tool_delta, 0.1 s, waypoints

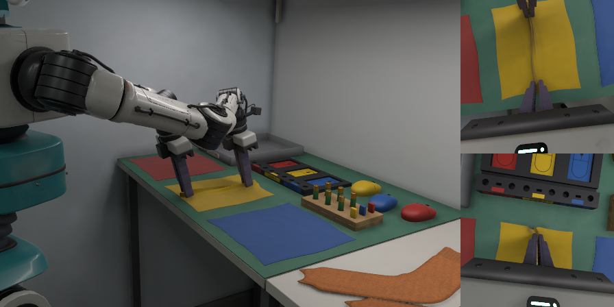R 61 458 1311, 22 97 14, 51 1 -86, 4. L -108 458 1218, 23 96 14, 51 0 -86, 9. Base. Camera 474, 1 27 96, 100 -2 0

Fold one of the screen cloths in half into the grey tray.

R498500504500500501498 L499500503500499499495 B500500500
